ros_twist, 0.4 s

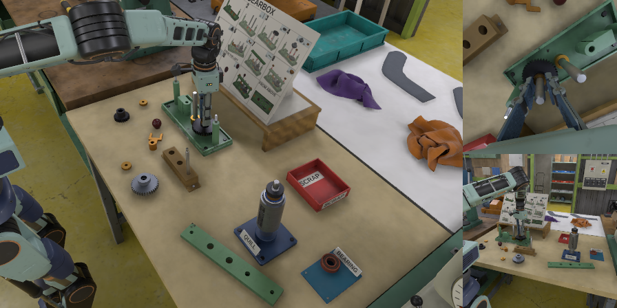R 609 -118 84, 0 0 -100, 39 92 0, 26. Base. Camera 65 -837 826, 48 52 -71, 76 -64 5

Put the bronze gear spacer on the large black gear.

twist: {linear: {x: 0.000, y: 0.000, z: 0.005}, angular: {x: 0.00, y: 0.00, z: 0.00}}
gripper: {position: 0.049}
cmd_vel: {linear: {x: 0.000, y: 0.000}, angular: {z: 0.000}}
